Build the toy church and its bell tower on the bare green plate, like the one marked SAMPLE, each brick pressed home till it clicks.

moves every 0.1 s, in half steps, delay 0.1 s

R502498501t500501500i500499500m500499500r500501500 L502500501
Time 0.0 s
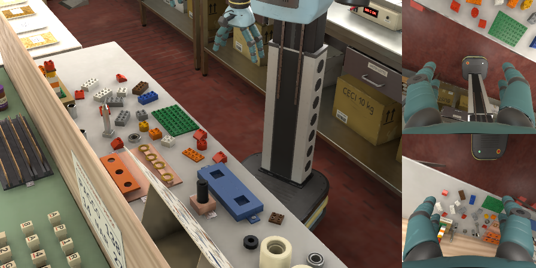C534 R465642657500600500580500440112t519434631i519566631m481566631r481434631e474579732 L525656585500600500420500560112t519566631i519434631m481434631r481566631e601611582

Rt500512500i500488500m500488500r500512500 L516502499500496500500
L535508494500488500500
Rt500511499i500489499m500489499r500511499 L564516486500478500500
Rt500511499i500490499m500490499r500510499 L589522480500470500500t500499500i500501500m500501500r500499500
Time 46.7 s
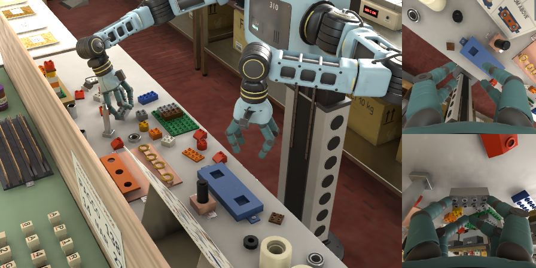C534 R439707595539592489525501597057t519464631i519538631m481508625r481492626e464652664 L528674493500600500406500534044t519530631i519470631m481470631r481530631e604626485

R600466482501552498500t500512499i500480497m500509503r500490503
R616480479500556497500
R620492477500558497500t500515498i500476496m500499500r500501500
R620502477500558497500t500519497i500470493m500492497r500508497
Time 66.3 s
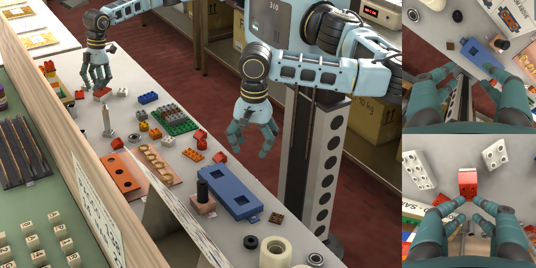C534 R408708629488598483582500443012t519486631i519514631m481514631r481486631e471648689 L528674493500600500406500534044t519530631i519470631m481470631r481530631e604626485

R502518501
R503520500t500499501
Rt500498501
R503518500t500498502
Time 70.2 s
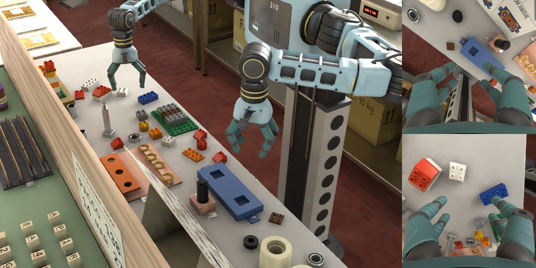C534 R437704626501600492598500520076t519454632i519546631m481546631r481454631e475644696 L528674493500600500406500534044t519530631i519470631m481470631r481530631e604626485

R561504497507454501500
R557504499506456502500
R552506498506458502500
R544508499506466502500
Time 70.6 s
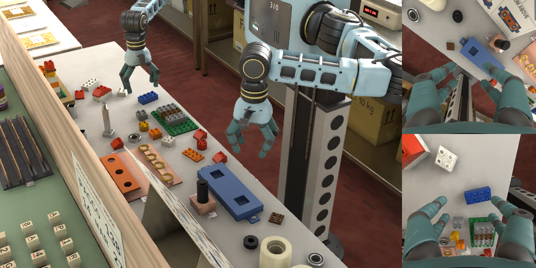C534 R449705625501600498586500551076t519454632i519546631m481546631r481454631e476644697 L528674493500600500406500534044t519530631i519470631m481470631r481530631e604626485

R533510500504472501500
R523512500502482501500
R514512501500488500500
R509508502
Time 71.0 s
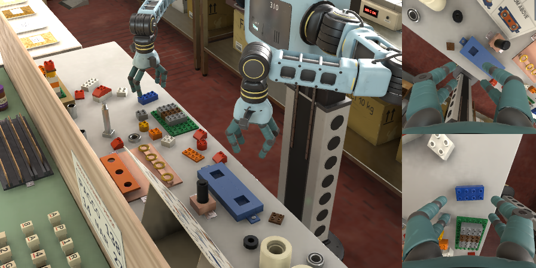C534 R453707625501600500579500561076t519454632i519546631m481546631r481454631e476644697 L528674493500600500406500534044t519530631i519470631m481470631r481530631e604626485

R504504501500498500500
hold
hold
hold
R502512501
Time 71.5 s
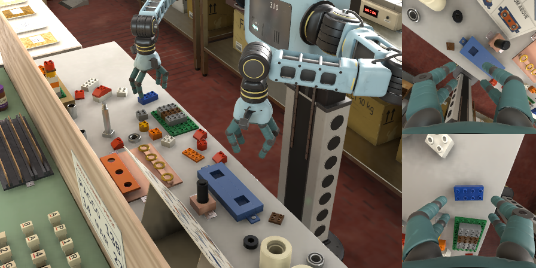C534 R454708625501600500578500563076t519454632i519546631m481546631r481454631e477645697 L528674493500600500406500534044t519530631i519470631m481470631r481530631e604626485

R502524501
R502534501e498504496
R502536501500500503500
R502530501
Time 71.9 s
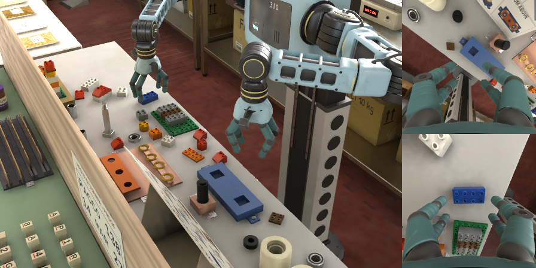C534 R454714625500600500578500563076t519454632i519546631m481546631r481454631e476645697 L528674493500600500406500534044t519530631i519470631m481470631r481530631e604626485

R503522502t500505500i500493500m500494500r500505500
R502512501t500511500i500487500m500488500r500511500
R502506501i500487500r500511500
Rt500511500i500489500m500489500r500511500
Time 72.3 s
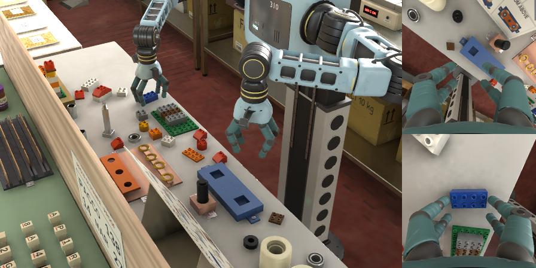C534 R454717625500600500578500563061t519462632i519538631m481537631r481462631e476646696 L528674493500600500406500534044t519530631i519470631m481470631r481530631e604626485

R502502501t500505499m500493499r500507499
R502500501t500516497i500473495m500477495r500522495
Rt500527492i500457485m500464486r500536486
R502498501t500530491i500453481m500464484r500536484
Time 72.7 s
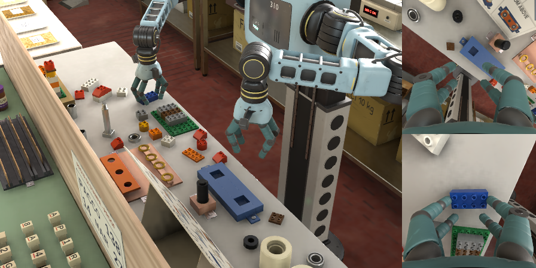C534 R454717625500600500578500563057t519464631i519537631m481515627r481484627e476646696 L528674493500600500406500534044t519530631i519470631m481470631r481530631e604626485

R502492501t500534490i500450479m500475487r500525488
R502474501t500528493i500456485m500494499r500506499
R506458495t500523495i500463489m500501501r500499501
R521448473500504500500t500519497i500469492m500505503r500495503
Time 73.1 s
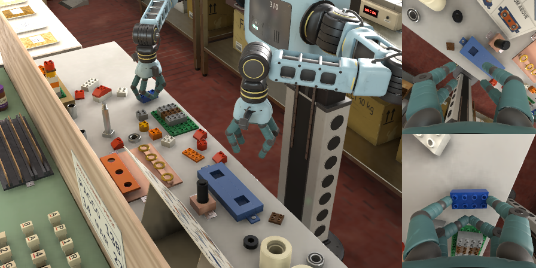C534 R454714625500600500578500563057t519464631i519537631m481505624r481494624e476646697 L528674493500600500406500534044t519530631i519470631m481470631r481530631e604626485

R541450448500510500500t499516498i500473495m500508504r500492504
R553462425500512500500t499514499i500476496m500510504r500490504
R562478414500514500500t500514499i500478497m500509503r500491503
R566490409498514499500
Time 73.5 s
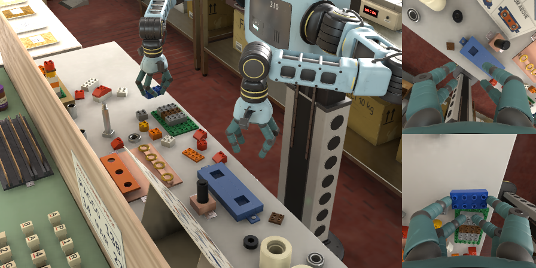C534 R462706613499600500582501557058t518464631i519538631m481515628r481484628e472649688 L528674493500600500406500534044t519530631i519470631m481470631r481530631e604626485

R567496410498514499500t500516497i500475495m500500499r500500499
R560500420498512499500t500518497i500470493m500494498r500506498
R553502429500510500500t500519496i500468492m500492497r500508497
R539504447500508500500
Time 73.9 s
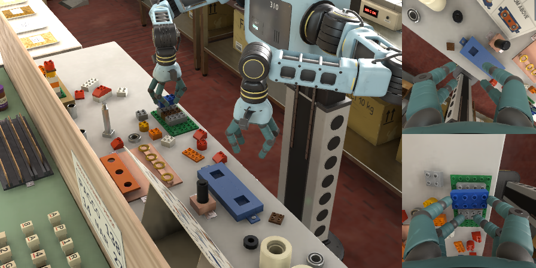C534 R472706599500600500586500551058t519464631i519538632m481514627r481485628e468655677 L528674493500600500406500534044t519530631i519470631m481470631r481530631e604626485

R528504464t500518497i500470493m500498499r500502499
R516504482t500516497i500472494m500502501r500498501
Rt500515498i500474495m500505502r500495502
R503500502498500499500t500514498i500475495m500506502r500494502
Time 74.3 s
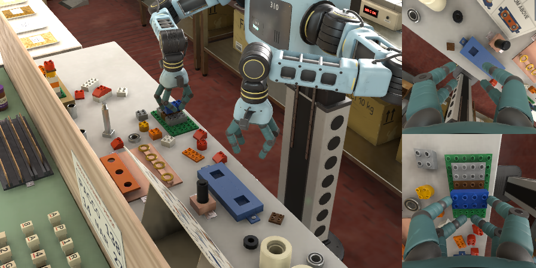C534 R477706592500600501587500549058t519464631i519538632m481512627r481487627e467659667 L528674493500600500406500534044t519530631i519470631m481470631r481530631e604626485

Ri500476495
Ri500475495m500502500r500498500
Rt500517497i500472494m500497499r500503499
Ri500471493m500495498r500505498
Rt500518497i500470493
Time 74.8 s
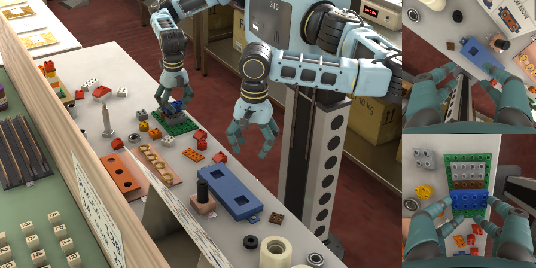C534 R477706592500600500587500549058t519464631i519538632m481515628r481484628e467659668 L528674493500600500406500534044t519530631i519470631m481470631r481530631e604626485

hold
Rt500517497i500471493m500500501r500500501
Rt500516497i500472494m500502501r500498501
R495504509502500501500i500473494
R491508515503500500500t500515498i500474495m500503501r500497501
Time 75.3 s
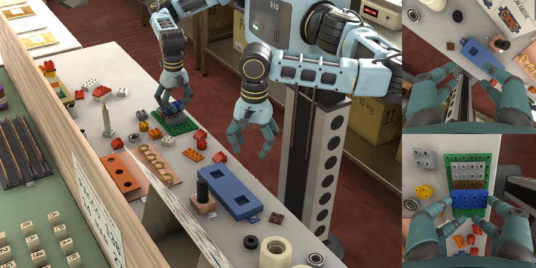C534 R477707593500600500587500549058t519464631i519538631m481513627r481486627e467659668 L528674493500600500406500534044t519530631i519470631m481470631r481530631e604626485

R489510517
R492510514
R495508509t500516498i500473495m500499500r500501500
R499508504i500472494
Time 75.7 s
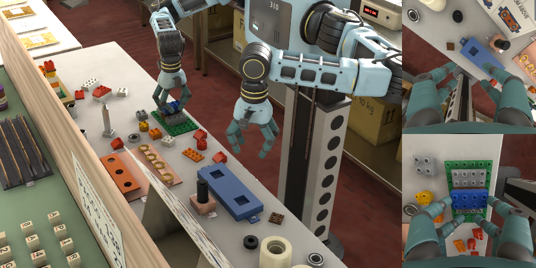C534 R475708595500600501587499549058t519464631i519538631m481514628r481485628e468659670 L528674493500600500406500534044t519530631i519470631m481470631r481530631e604626485

R500506503t500517497m500498499r500502499
R500506503
R500508503t500516498i500473494m500500499r500500499
R500514503
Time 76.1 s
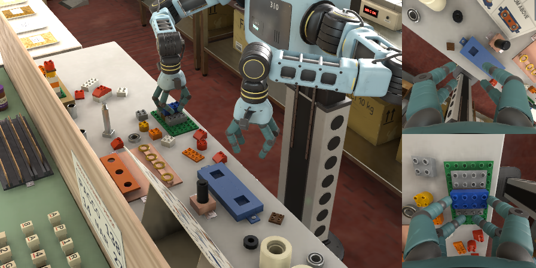C534 R475710595500600501587499549058t519464631i519538631m481513627r481486627e468659670 L528674493500600500406500534044t519530631i519470631m481470631r481530631e604626485

R500518503
R500522503
R502524501
Rt500517497i499472494m500499500r500501500
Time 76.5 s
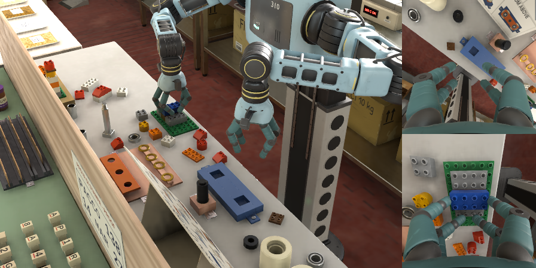C534 R475711595500600502587499549058t519464631i519538631m481513626r481486627e468660670 L528674493500600500406500534044t519530631i519470631m481470631r481530631e604626485

R503514500
R502512501
hold
hold
Rt500516498i499473495m500501501r500499501
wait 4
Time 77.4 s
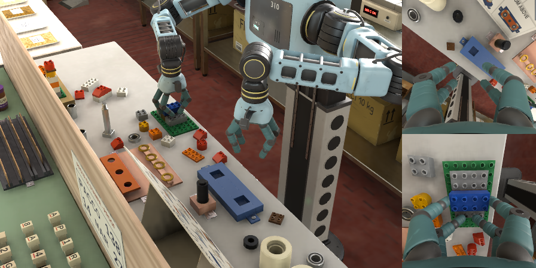C534 R475712595500600502587499549058t519464631i519538631m481513627r481486628e468660670 L528674493500600500406500534044t519530631i519470631m481470631r481530631e604626485

R503512500502500501500t500515498i499474495m500501500r500499500
R504514498508500503500
hold
hold
hold
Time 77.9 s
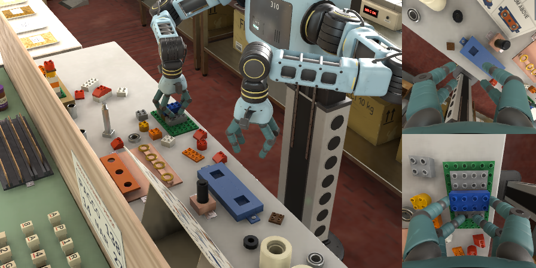C534 R475712595498600506587499549058t519464631i519538631m481514627r481485628e468661667 L528674493500600500406500534044t519530631i519470631m481470631r481530631e604626485

Rt500516498i499473495m500499500r500501500
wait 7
R500506503495500496500t500508499i500485498m500501500r500499500
R499500504489500494500t500501500i500499500m500501500r500499500
R499498504t500498500i500502500m500502500r500498500
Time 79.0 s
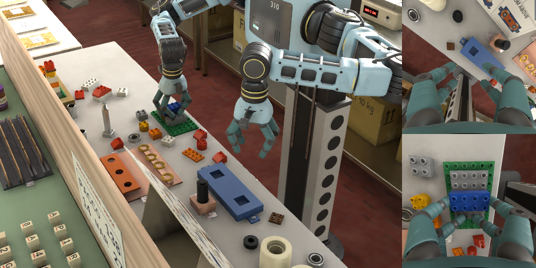C534 R475712595498600506587499549058t519464631i519538631m481513627r481486628e468660667 L528674493500600500406500534044t519530631i519470631m481470631r481530631e604626485

R499496504t500496500i500504500m500504500r500496500
R502494504t500491500i500508500m500515502r500485502
R503494502t500489500i500511500m500525503r500476503
R503494502t499495500i500506500m500523503r500478503
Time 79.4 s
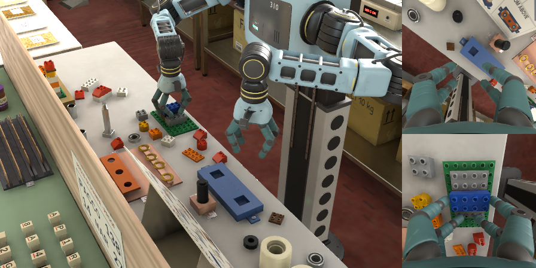C534 R475712595500600502587499549068t519459631i519543631m481519628r481480628e468660670 L528674493500600500406500534044t519530631i519470631m481470631r481530631e604626485

R502492501t499501500i500499500m500516501r500484501
R500484503i500495500m500509500
R500476503498500499500m500505500r500496500
R500470503491502495500
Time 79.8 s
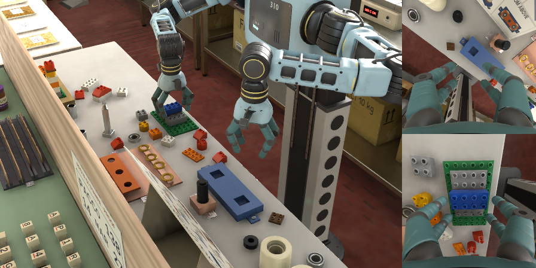C534 R475710595500600502587499549075t518455631i519547631m481541631r481458631e468659670 L528674493500600500406500534044t519530631i519470631m481470631r481530631e604626485

R500470503482502491500t500506500i500494500m500493500r500507500
R501476506473500486500t500513500i500488500m500487500r500513500
R501486508468500485500t500513500i500488500m500487500
R499492507476500489500t500512500i500488500m500488500r500512500
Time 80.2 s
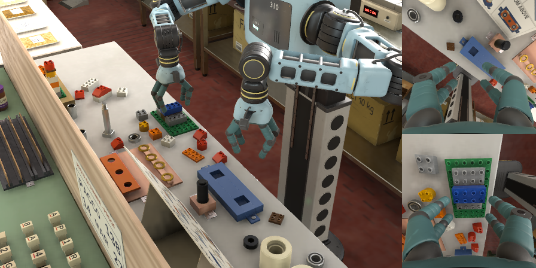C534 R475705595505600492588499548062t518462631i519540631m481538631r481463631e469657676 L528674493500600500406500534044t519530631i519470631m481470631r481530631e604626485

Rt500512500i500488500m500488500r500512500
Rt500512500i500488500m500488500r500512500
Rt500511500i500488500m500489500r500511500
Rt500505500i500495500m500496500r500505500
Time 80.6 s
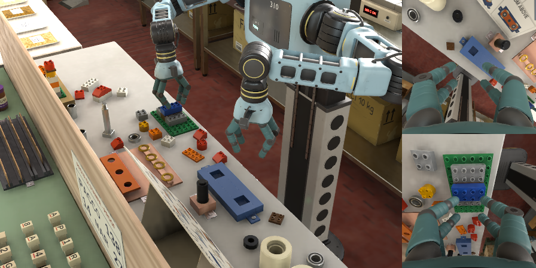C534 R475704595510598482587500548032t518477631i519526631m481523631r481477631e471656682 L528674493500600500406500534044t519530631i519470631m481470631r481530631e604626485

Rt500503500i500495500m500496500r500504500
Rt500502499i500497499m500497499r500503499
Rt500507497i500489496m500489496r500511496
R502500501t500502499i500496499m500497499r500503499
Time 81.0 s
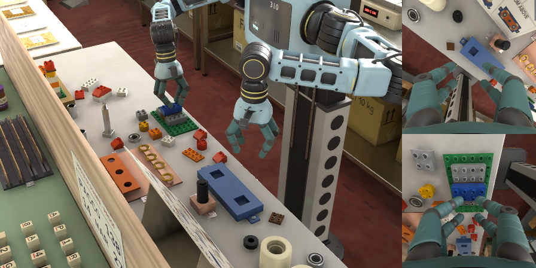C534 R475704595510598482587500548019t518484631i519518631m481517631r481483631e471656682 L528674493500600500406500534044t519530631i519470631m481470631r481530631e604626485

R502502501t500505498i500491497m500492497r500508497
R502508501t500496502i500504502m500504502r500496502
R502514501i500504502r500495502
R502518501t500496502e498498499
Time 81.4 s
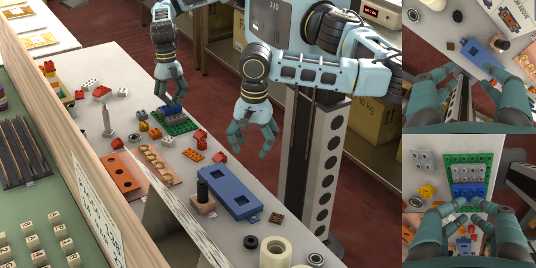C534 R475704595510598482588500548008t518488629i519511629m481510628r481490629e471656682 L528674493500600500406500534044t519530631i519470631m481470631r481530631e604626485

R502520501
R500520503
R500526503
R500526503i500501501
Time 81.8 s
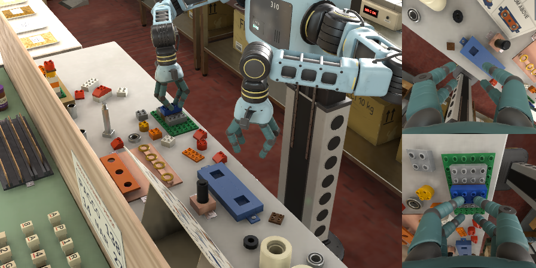C534 R475706595509598482588501548015t518484630i519515630m481515631r481484631e471656682 L528674493500600500406500534044t519530631i519470631m481470631r481530631e604626485

R502524501t500501500i500498500m500497499r500503499
Rt500504499i500493498m500492497r500508497
Rt500508497i500488496m500487495r500513495
R502512504t500509498i500486496m500487495r500513495
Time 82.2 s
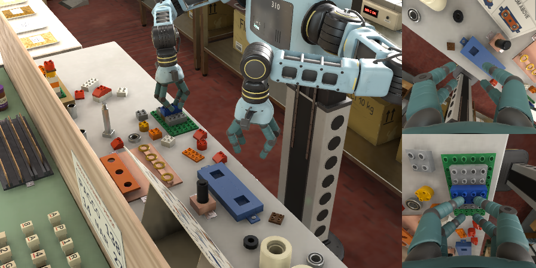C534 R475707595508598482587501548012t518485629i519513629m481511629r481489629e471656681 L528674493500600500406500534044t519530631i519470631m481470631r481530631e604626485

R502500504i500489497m500492497
R500488503t500505499i500491497m500496498r500504498
R500480503t500503499i500495498m500499500r500501500
R502480504t500499500i500499500m500503501r500497501
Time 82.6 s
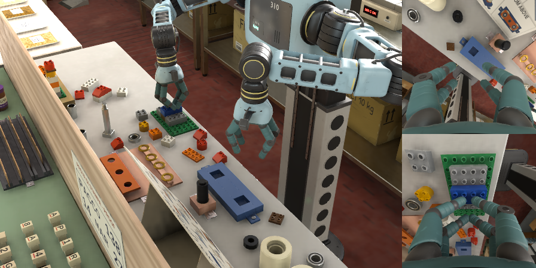C534 R475707595510598482587500548004t518489629i519509628m481506628r481494628e470656682 L528674493500600500406500534044t519530631i519470631m481470631r481530631e604626485

Rt500493503i500509504m500510504r500491504
Rm500509503r500491503
hold
hold
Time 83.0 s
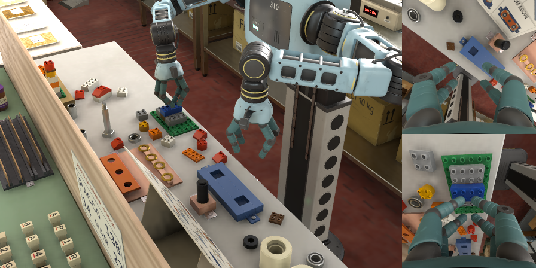C534 R475705596510598482587500548013t518485631i519513630m481513630r481487630e470655682 L528674493500600500406500534044t519530631i519470631m481470631r481530631e604626485

hold
R502496501 L500498503500494500500
R503494500t500495500i500506500m500506500r500494500 L500498503500486500500
R508490496502492501500t500486500i500514500m500515500r500486500 L498500503500476500500
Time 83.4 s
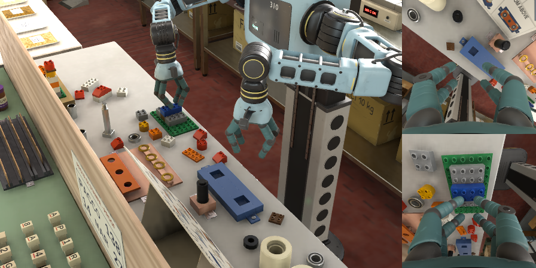C534 R475704595510598482588500548017t518483631i519516631m481516631r481484631e470655682 L528674493500600500405500532044t519530631i519470631m481470631r481530631e604626485

R514488488502484501500 L498500503500470500500
R525490481503466502500r500491500 L496500502500466500500
R531494476505452504500m500504500 L496498502500466500500
R537496473505440504500 L496498502500464500500
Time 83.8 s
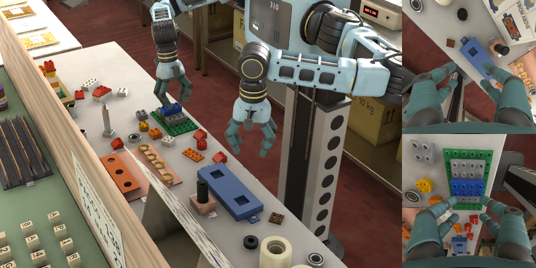C534 R478703593511598485580500560043t518470631i519529631m481530631r481471631e468656676 L527674493500600500401500514044t519530631i519470631m481470631r481530631e603626485

R541498471505436506500i500501500 L496498502500464500500
R541500471505434506500 L496500502500464500500
R541500474504432508500 L496500502500466500500
R538500474502432507500 L496500502500466500500
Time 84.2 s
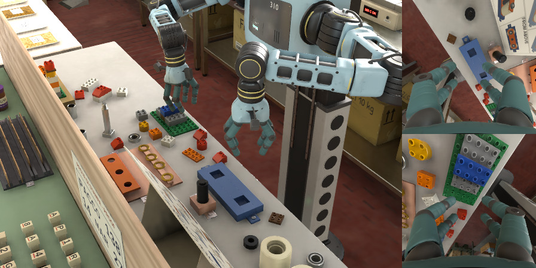C534 R484702588512599492554500584044t518470631i519530631m481530631r481470631e466657668 L526674493500600501400500494044t519530631i519470631m481470631r481530631e602626485

R538500474502432507500 L496498502500466500500
R537500475501434508500 L496498502498464499500
R537502475499434507500 L494498501498464499500
R534504476499434507500 L494500501500464500500
